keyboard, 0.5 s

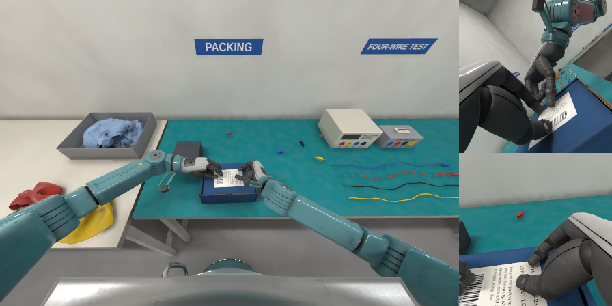R 40 518 327, -65 70 29, 39 -3 92, 9, tips 17 29 125, 16 63 125, 6 44 74. L -47 510 311, 67 74 3, -74 67 -3, 4, tips 15 -34 124, 16 -62 125, 7 -43 74. Base. Head 0 50. Camera 615, 0 77 64, 100 0 0

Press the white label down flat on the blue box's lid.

R> f3 z4 thumb -3 -3 -1 index -1 5 0 L> z18 thumb 0 2 0
